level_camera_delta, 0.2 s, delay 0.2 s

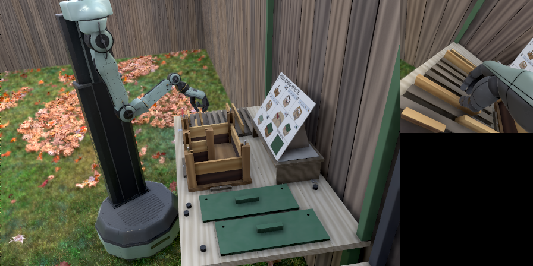R -71 807 1735, 7 100 -1, 100 -7 4, 14, tips 19 40 148, 31 73 150, 8 73 150, -13 48 80. Base. Camera 897, -5 49 87, 100 9 0

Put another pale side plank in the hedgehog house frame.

R497540522501494500501t500500500i500500500r500500500 B500500500
